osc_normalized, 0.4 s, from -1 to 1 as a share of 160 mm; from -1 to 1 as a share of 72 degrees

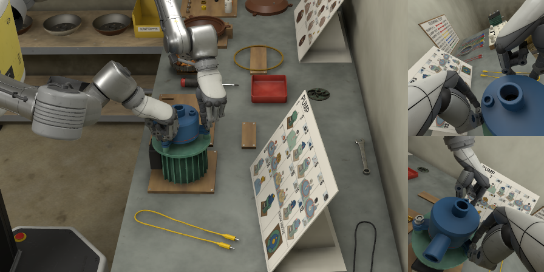R 556 -112 170, 1 11 -99, 100 -8 0, 4, tips 16 36 133, 19 65 135, 7 47 74, -11 44 66. L 667 -48 170, -11 -5 -99, -43 90 1, 4, tips 16 -36 134, 17 -64 135, 7 -47 71, -11 -44 63. Base. Camera 798 -1569 1246, -7 80 -59, 100 6 -4

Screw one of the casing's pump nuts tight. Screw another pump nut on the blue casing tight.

[0.001, -0.006, -0.001, -0.002, 0.002, -0.093, 1.00, 0.007, 0.097, -0.029, 0.008, -0.088, -0.028, 0.001, -0.001, 0.001, 0.000, -0.001, 0.005, -0.001, 0.000, 0.001, 0.002, 0.001, -0.091, 1.00, 0.013, -0.140, -0.051, 0.023, 0.132, -0.051, 0.001, 0.003, -0.005, 0.000, 0.002, -0.004, 0.000, 0.000, 0.000]
